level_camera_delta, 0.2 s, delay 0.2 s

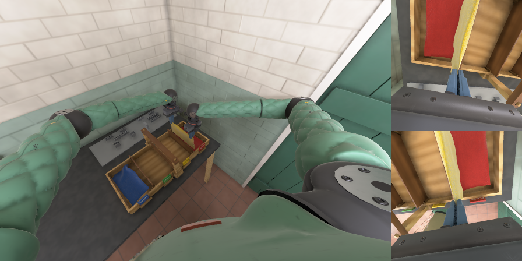R -28 682 547, -9 99 -10, 69 14 71, 3. L -180 683 692, -9 99 -10, -68 -14 -72, 3. Base. Head -20 48. Camera 865, 0 75 66, 100 0 0

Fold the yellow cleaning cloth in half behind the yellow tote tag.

R483525483496500505502 L483525483496500505502 B500500500
